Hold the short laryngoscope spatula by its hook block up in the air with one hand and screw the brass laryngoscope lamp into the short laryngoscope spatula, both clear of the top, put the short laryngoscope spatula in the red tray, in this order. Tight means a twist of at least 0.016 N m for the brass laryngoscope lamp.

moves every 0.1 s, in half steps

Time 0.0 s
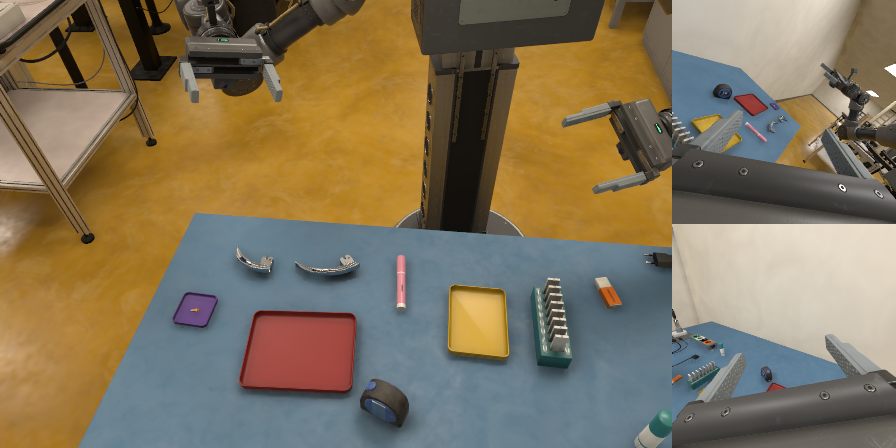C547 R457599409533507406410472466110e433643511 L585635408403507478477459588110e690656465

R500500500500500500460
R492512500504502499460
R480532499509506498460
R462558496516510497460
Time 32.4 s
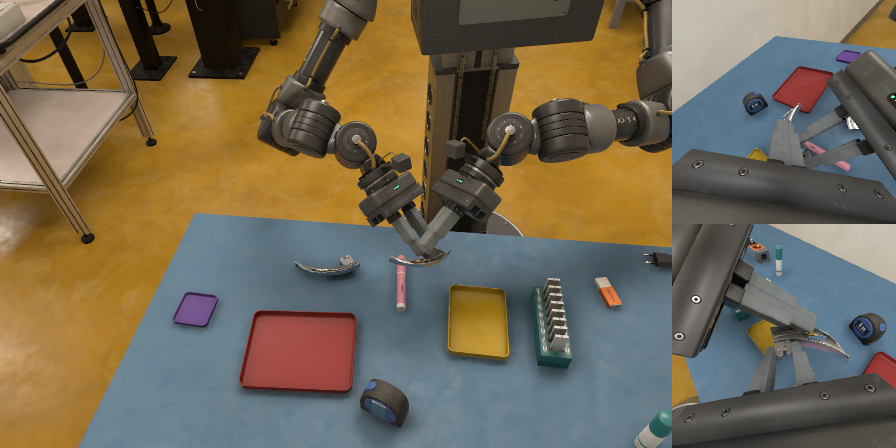C547 R526671394553558438436478426022e460663479 L524660387434553446464541584000e633640434

L516492518
hold
L500500500
L500500500
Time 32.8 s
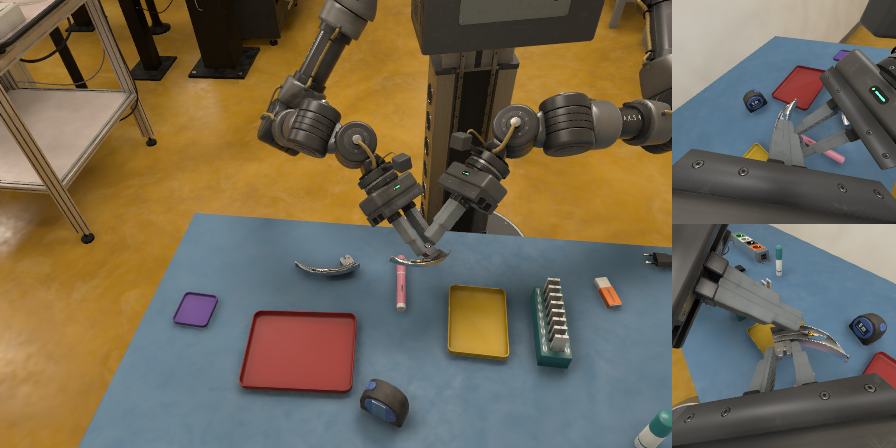C547 R526671394553558438436478426022e460663479 L526659390434553446464541584000e635641435

L499500499
L481510490
L464520481503498500500
L468524485
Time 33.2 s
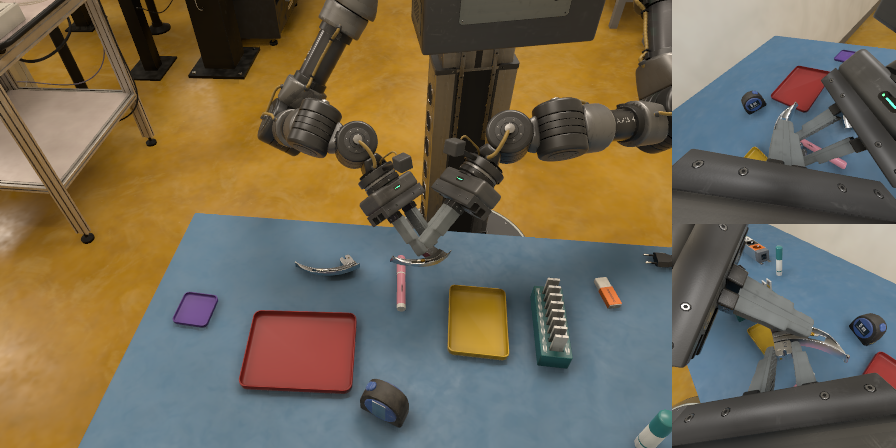C547 R527670394553558438436478426022e460663479 L522661387435553446464540584000e631640435

L483520496
L496516498
L502512493
L505502482
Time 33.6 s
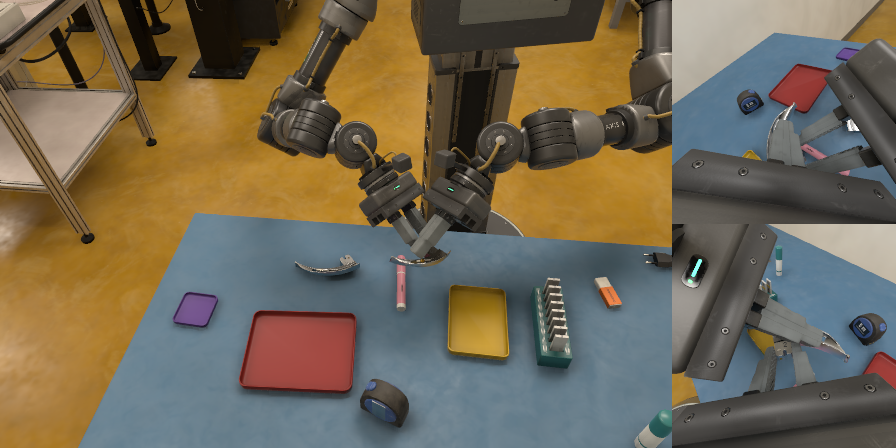C547 R527671394553558438436478426022e460663479 L520665386435553446463540584000e629640435

L510492475
L511486479
L506488498
L498494518
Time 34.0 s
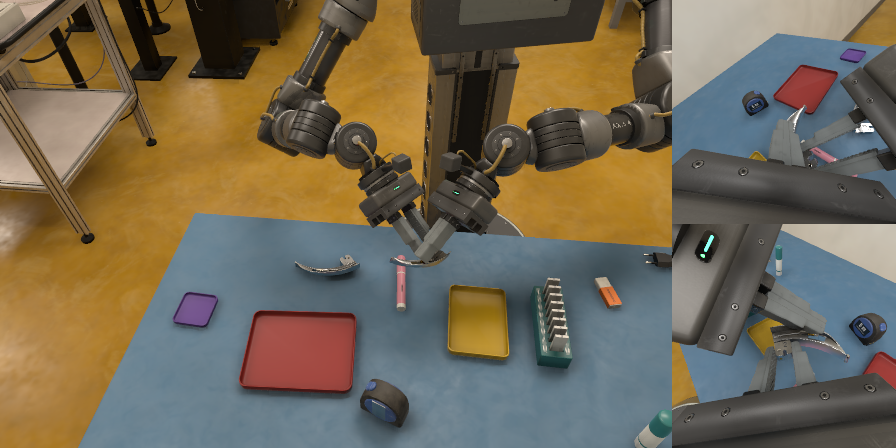C547 R526671393553558438436478426022e460663479 L522663383435553446463540584000e630638434

L490506528
L491516516
L496516498
L505504482e501502501
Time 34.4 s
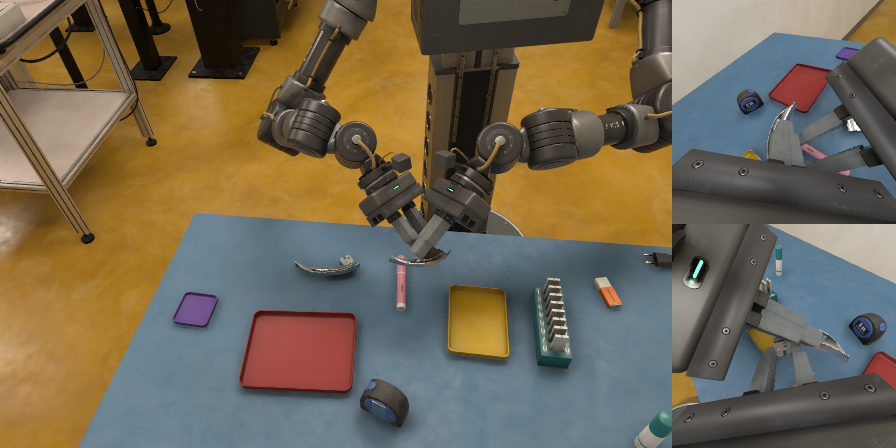C547 R526671394553558438436478426022e460663479 L520665386435553446463540584000e629640435

L511490474
L512484481
L507484496
L495496518
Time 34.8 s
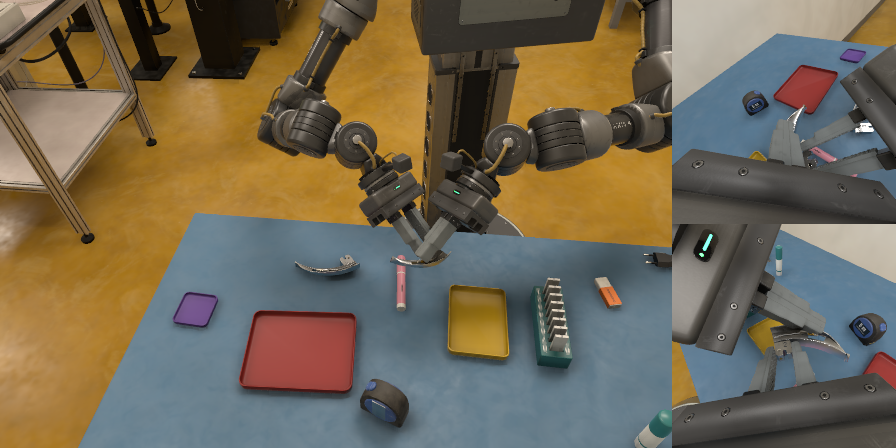C547 R526671393553558438436478426022e460663479 L522663383435553446463540584000e630639434

L489508526
L491516516
L497514500
L505504482
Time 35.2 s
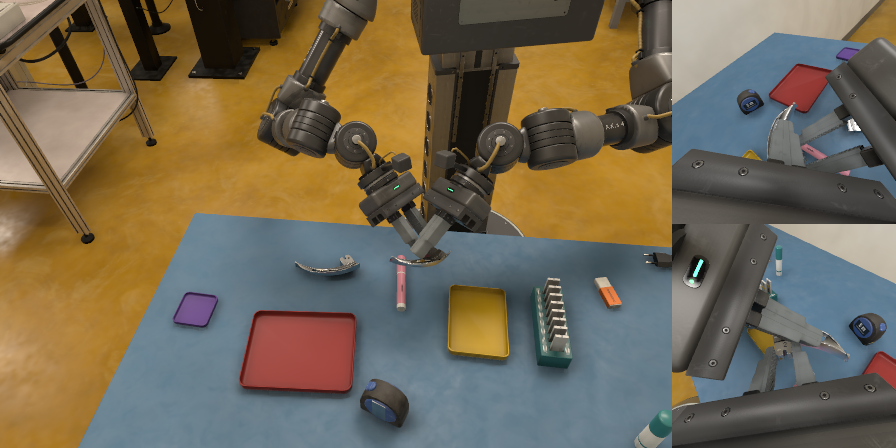C547 R526671394553558438436478426022e460663479 L520665386435553446463540584000e629640435

L511490474
L512484481
L507484499
L509484516
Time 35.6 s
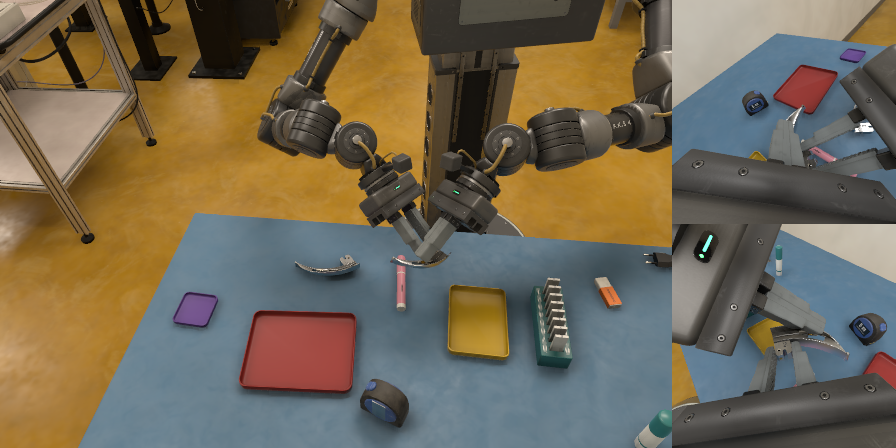C547 R526671393553558438436478426022e460663479 L522663383435553446463540584000e630639434

L514484525
L521486530
L524486530
L516490518
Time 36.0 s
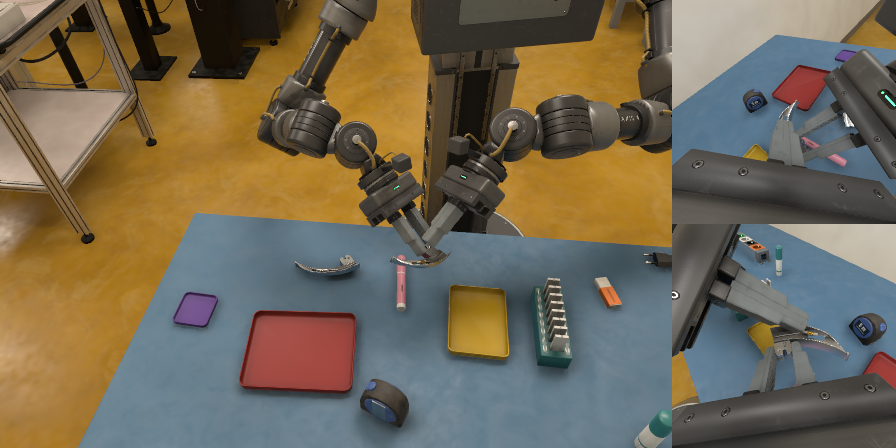C547 R526671394553558438436478426022e460663479 L526660389435553446463540584000e634640434

hold
hold
hold
L491510490505498506510
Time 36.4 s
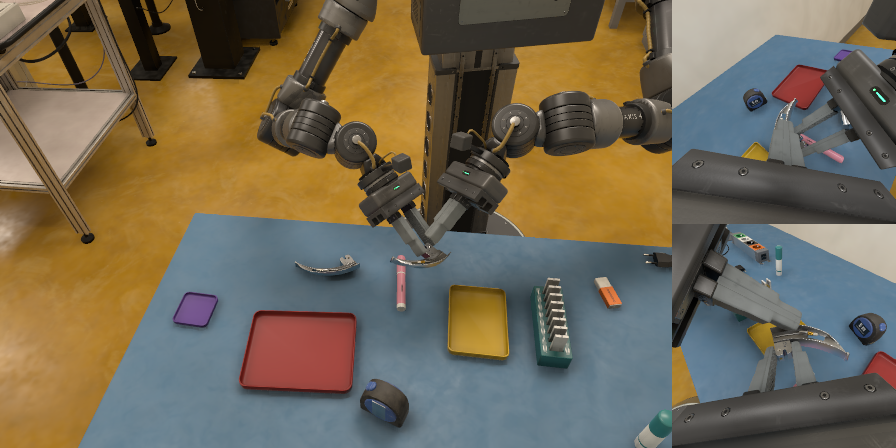C547 R526671393553558438436478426022e460663479 L526659390435553446463540584000e635640434

L481520479511496509508e481512509
L476524476508496506500e474510510
L477518480
L484514488
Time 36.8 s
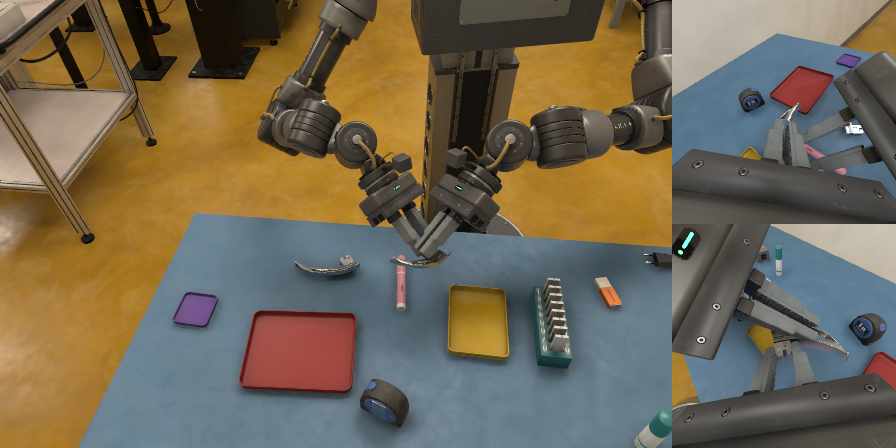C547 R526671393553558438436478426022e460663479 L522663385434553447460534585006e630641436

L495510494
L499508496
L499510496
L500508497
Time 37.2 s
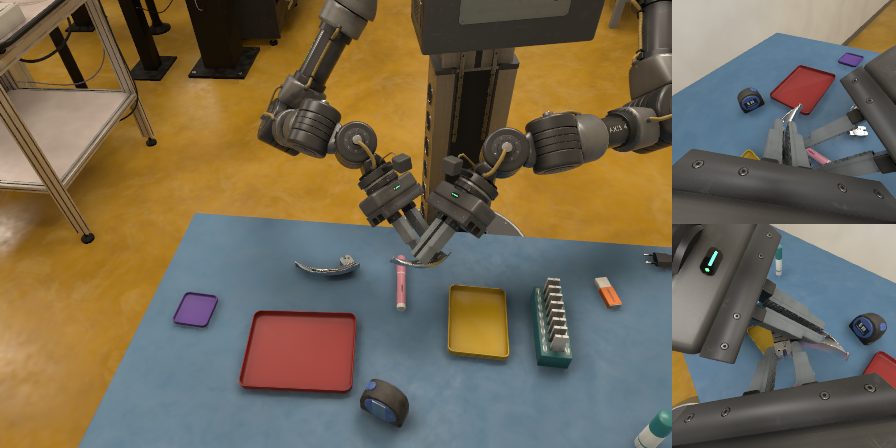C547 R526671393552558438436478426022e460663479 L521665384434553447460534585006e629641436

hold
hold
L500502500500500500497
hold
hold
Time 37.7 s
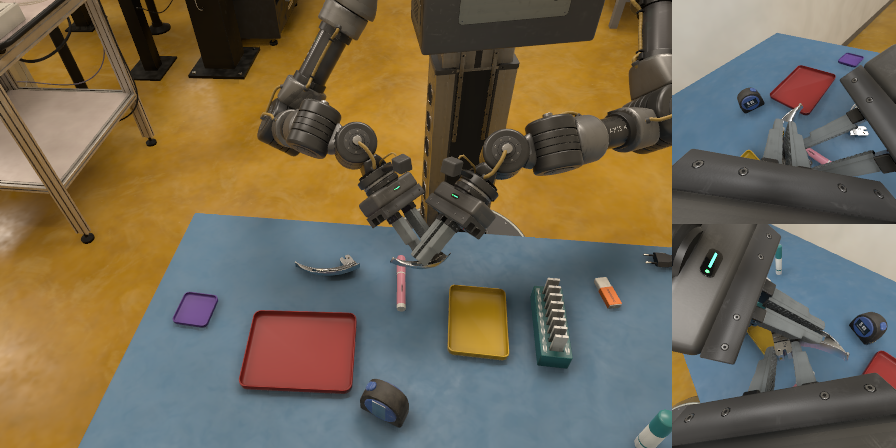C547 R526671393552558438436479426022e460663478 L521665384433553447460534585004e630641436

hold
L501504499499498499500
L501504499495498497500
L500504500490496495500
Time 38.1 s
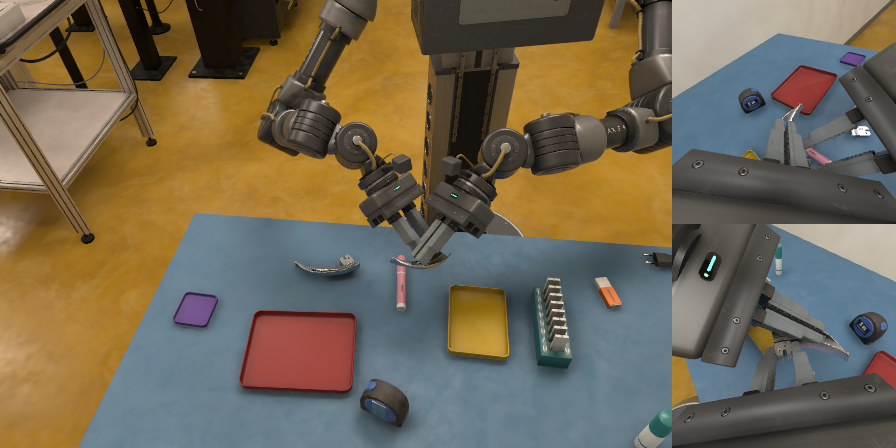C547 R526671393553558438436479426022e460663478 L521665384435552445459537584003e630641436

L500502500492498497509
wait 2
L501504499
L501504499501500499509
hold
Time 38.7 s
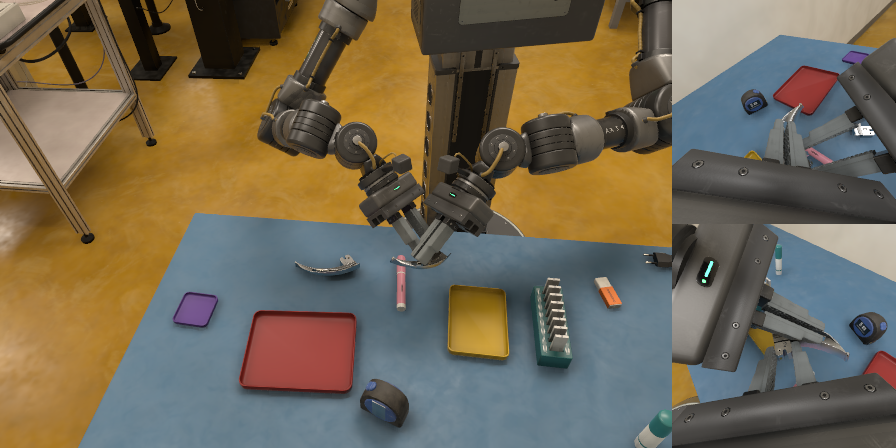C547 R526671393553558438436479426022e460663478 L521665384435551444459539583004e630641436

hold
L501502499500498500490
L501502499501500501500
L501502499511502503500
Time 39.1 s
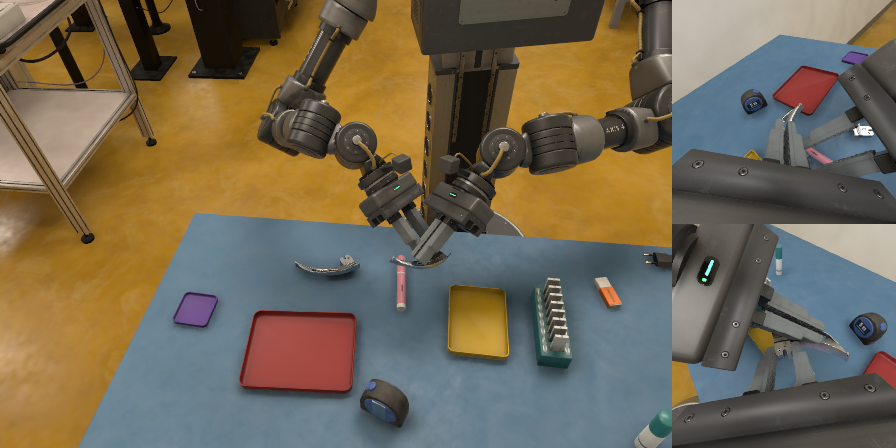C547 R526671393553558438436478426022e460663478 L521665384435552445459538583004e630641436

L501502499521506505500
L501502499525508507500
L500502500524508508500
L500502500515504505500
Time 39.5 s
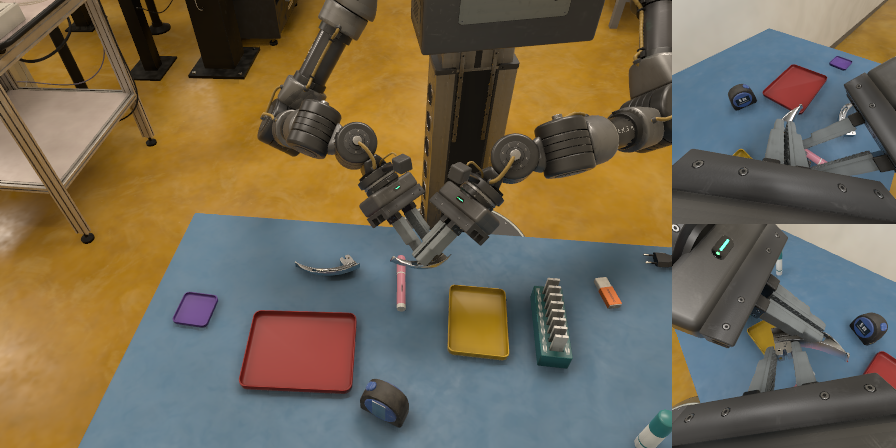C547 R527671393553558438436478426022e460663479 L521665384429556457462521590003e629640435

hold
hold
L500502500496500501509
L500502500489500502500
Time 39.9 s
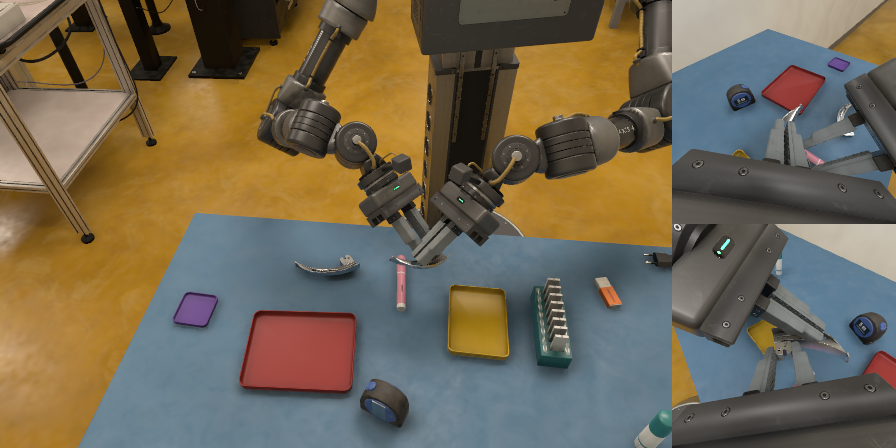C547 R526671393553558438436479426022e460663478 L521665384428555457462522590003e629640435

L503504500483496499500
L503502500479494495500
L501502501485494495509
hold
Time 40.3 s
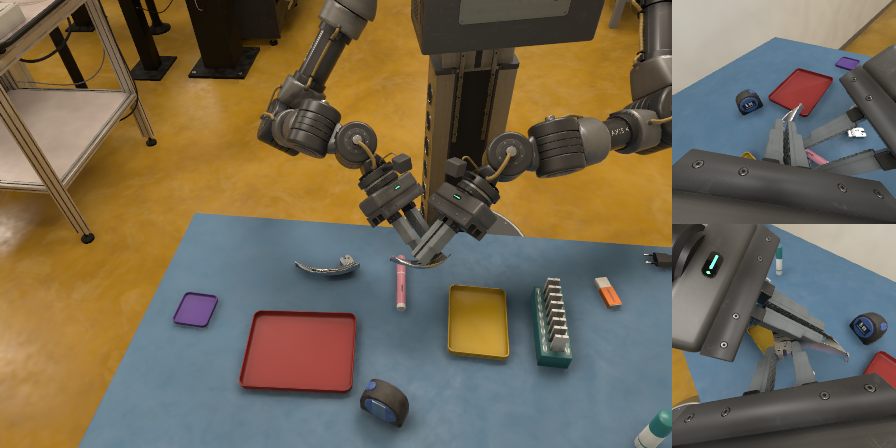C547 R526671394553558438436478426022e460663478 L521665384431551448460533585004e631642436

hold
hold
L501502499
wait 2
L501502499500500500490
L501502499503502500500
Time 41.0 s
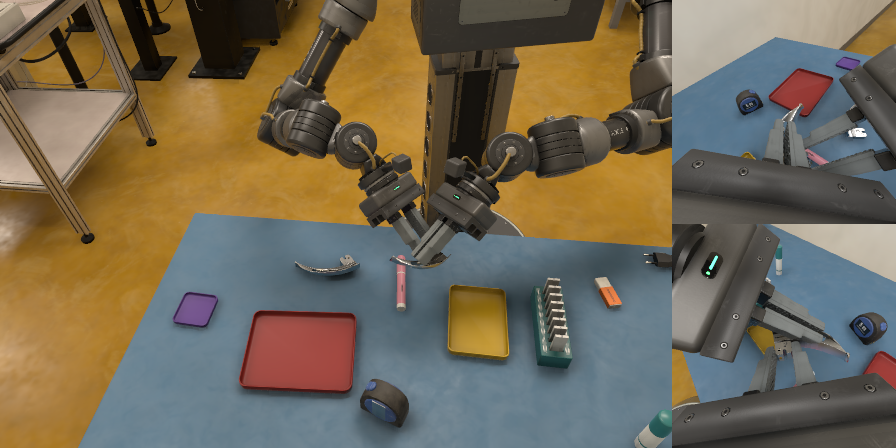C547 R526671393553558438436478426022e460663479 L521665384431550448460533585004e631642436

L501502499510504502500e496502501
L501500499518506505500
L501500499525508507500
L501500499525508507500
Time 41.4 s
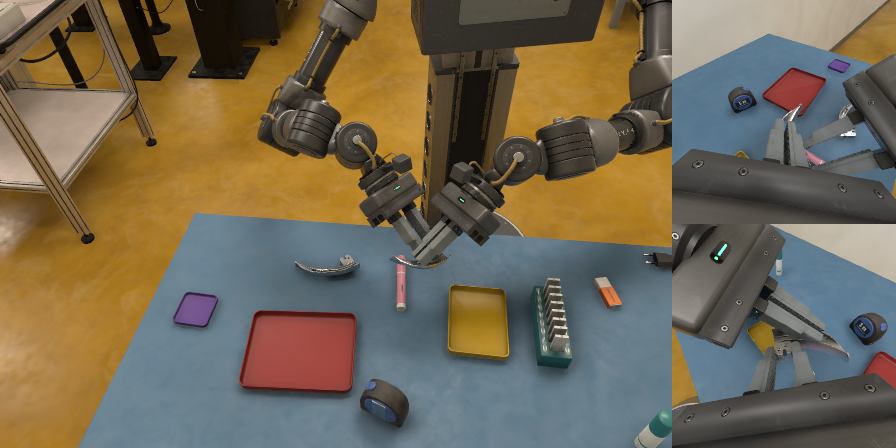C547 R527671393553558438436478426022e460663478 L521665384427553458463521590004e630642436

L500502500517506504500
hold
L501500501
hold
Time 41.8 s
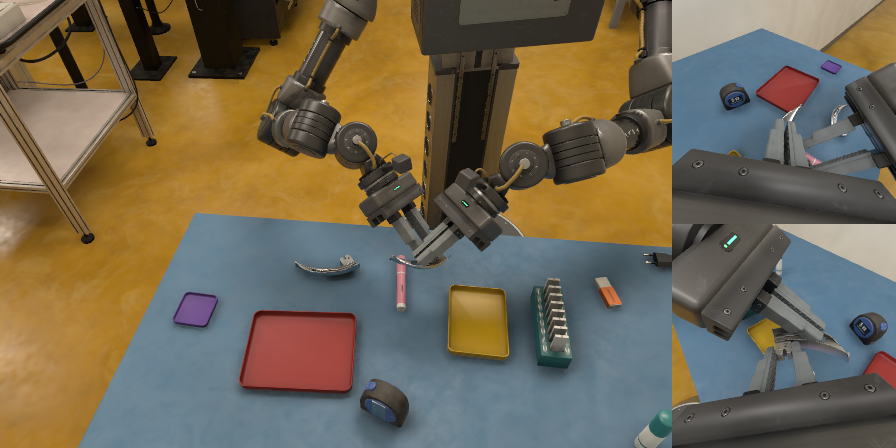C547 R526671394553558438436478426022e460663478 L521665384425555463465514593004e629640435

L503502500500500500509
L500502500496500501500
L500504500489500502500
L501502501482498498500
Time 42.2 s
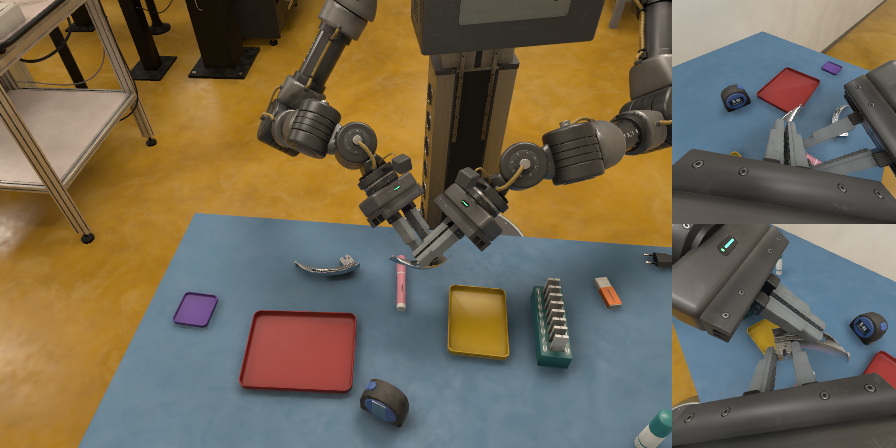C547 R526671393553558438436479426022e460663478 L521666384424552461465517592004e630642436

L501502501479494495500
L500502500486494496500
L500502500496498498509
L501502499499500499500
